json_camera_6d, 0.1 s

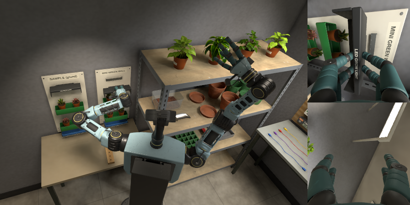R 281 -215 844, -65 -73 23, -15 -17 -97, 112, tips 19 -66 131, 19 66 131, -19 66 131, -19 -66 131. L -263 -89 1506, -39 -36 85, -3 -92 -40, 10, tips 19 13 130, 19 -13 130, -19 -13 130, -19 13 130. Base. Camera 1421, 11 -75 -66
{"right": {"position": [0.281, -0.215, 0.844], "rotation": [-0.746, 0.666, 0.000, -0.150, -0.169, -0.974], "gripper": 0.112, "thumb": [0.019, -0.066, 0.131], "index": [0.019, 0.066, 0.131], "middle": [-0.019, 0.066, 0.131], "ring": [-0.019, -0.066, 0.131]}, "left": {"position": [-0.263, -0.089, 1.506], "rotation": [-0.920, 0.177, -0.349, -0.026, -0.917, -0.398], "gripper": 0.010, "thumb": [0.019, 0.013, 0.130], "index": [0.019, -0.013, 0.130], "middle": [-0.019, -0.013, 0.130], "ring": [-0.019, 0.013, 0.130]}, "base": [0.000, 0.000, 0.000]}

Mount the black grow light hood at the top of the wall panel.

{"right": {"position": [0.281, -0.214, 0.844], "rotation": [-0.746, 0.666, 0.000, -0.150, -0.168, -0.974], "gripper": 0.112, "thumb": [0.019, -0.066, 0.131], "index": [0.019, 0.066, 0.131], "middle": [-0.019, 0.066, 0.131], "ring": [-0.019, -0.066, 0.131]}, "left": {"position": [-0.264, -0.106, 1.502], "rotation": [-0.920, 0.176, -0.350, -0.028, -0.921, -0.389], "gripper": 0.000, "thumb": [0.019, -0.014, 0.114], "index": [0.019, 0.027, 0.100], "middle": [-0.019, 0.026, 0.100], "ring": [-0.019, -0.026, 0.101]}, "base": [0.000, 0.000, 0.000]}
